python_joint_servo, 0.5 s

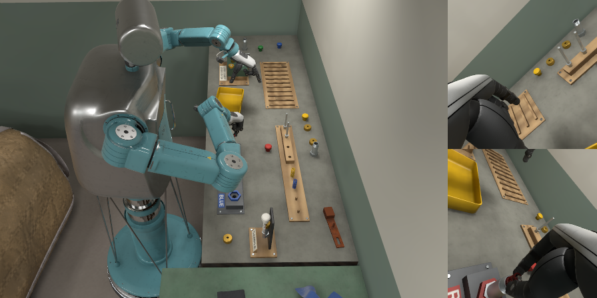R joints 75 5 -93 112 32 -81 71, 373 114 105, 3 1 -100, 79 61 3, 3, tips 15 33 124, 16 56 126, 7 46 62. L joints 3 67 9 129 54 -76 33, 429 380 168, 0 0 -100, -100 0 0, 72, tips 15 12 123, 15 -105 124, 6 -44 75. Torso joints 304. Base. Camera 339 -998 1139, 0 71 -71, 100 -1 -1
right.servo_j([1.318, 0.088, -1.616, 1.952, 0.550, -1.409, 1.234])
right.gripper.move(0.003)
right.move_thumb(0.015, 0.033, 0.124)
right.move_index(0.016, 0.056, 0.126)
right.move_middle(0.007, 0.046, 0.062)
left.servo_j([0.056, 1.163, 0.160, 2.243, 0.944, -1.332, 0.568])
left.gripper.move(0.072)
left.move_thumb(0.015, 0.012, 0.123)
left.move_index(0.015, -0.105, 0.124)
left.move_middle(0.006, -0.044, 0.075)
torso.move(0.304)
base.move(0.000, 0.000, 0.000)

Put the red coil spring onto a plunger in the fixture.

right.servo_j([1.314, 0.083, -1.614, 1.951, 0.544, -1.424, 1.248])
right.gripper.move(0.001)
right.move_index(0.016, 0.056, 0.125)
left.servo_j([0.310, 1.122, -0.101, 2.205, 0.881, -1.375, 0.619])
left.gripper.move(0.056)
left.move_thumb(0.015, 0.002, 0.125)
left.move_index(0.015, -0.089, 0.125)
left.move_middle(0.006, -0.044, 0.074)
